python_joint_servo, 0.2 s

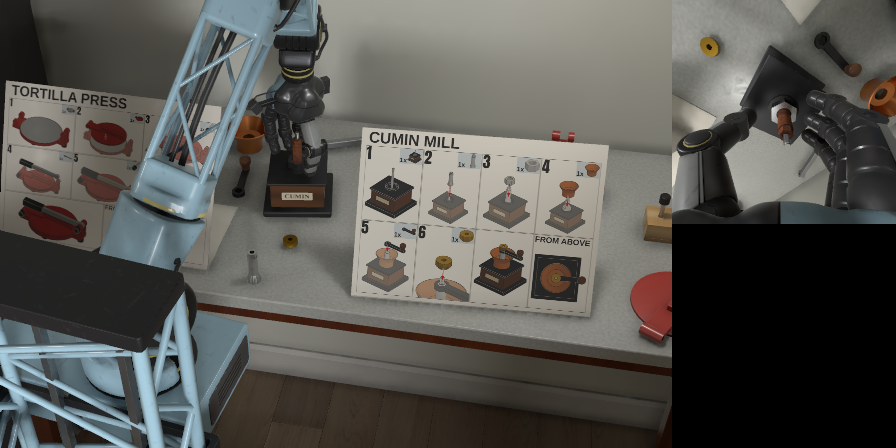R joints 25 33 30 108 -20 43 -31, 699 -1 115, 4 4 -100, 68 73 6, 64, tips 0 -49 176, 30 37 178, 0 38 178, -30 38 178. Torso joints 527. Camera -782 -582 1237, 73 25 -63, 32 -95 0
arm.servo_j([0.429, 0.573, 0.529, 1.879, -0.352, 0.743, -0.543])
arm.gripper.move(0.064)
arm.move_thumb(0.000, -0.049, 0.176)
arm.move_index(0.030, 0.037, 0.178)
arm.move_middle(0.000, 0.038, 0.178)
arm.move_ring(-0.030, 0.038, 0.178)
torso.move(0.527)

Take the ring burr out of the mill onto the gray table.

arm.servo_j([0.419, 0.589, 0.516, 1.887, -0.364, 0.717, -0.533])
arm.gripper.move(0.044)
arm.move_thumb(0.000, -0.038, 0.176)
arm.move_index(0.030, 0.026, 0.178)
arm.move_middle(0.000, 0.026, 0.178)
arm.move_ring(-0.030, 0.026, 0.178)
